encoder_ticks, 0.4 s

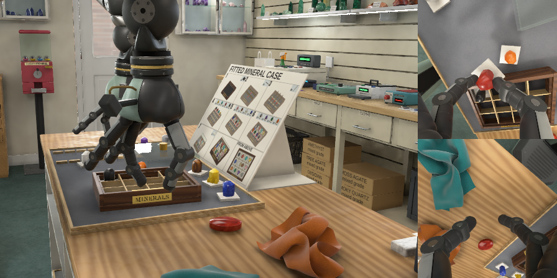R joints 132 65 -133 128 -76 10 19, 408 -340 144, 1 0 -100, -63 78 -1, 32, tips 0 -26 145, 23 103 129, 0 24 147, -23 103 129. L joints 113 21 -118 111 -67 18 -26, 454 99 112, -9 4 -100, 92 -38 -10, 19, tips 0 16 144, 23 -103 129, 0 -21 149, -23 -103 129. Torso joints 781. Base. Camera 230 -982 345, 37 90 -21, 93 -38 1
3553,2782,531,3507,1179,2162,2269,32,0,-26,145,23,103,129,0,24,147,-23,103,129,3332,2292,702,3310,1288,2252,1755,19,0,16,144,23,-103,129,0,-21,149,-23,-103,129,781,0,0,2048

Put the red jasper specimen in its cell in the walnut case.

3554,2782,532,3508,1178,2164,2270,32,0,-26,145,23,103,129,0,24,147,-23,103,129,3333,2158,704,3250,1318,2268,1567,4,0,3,139,23,-102,129,0,-1,143,-23,-103,129,780,0,0,2048
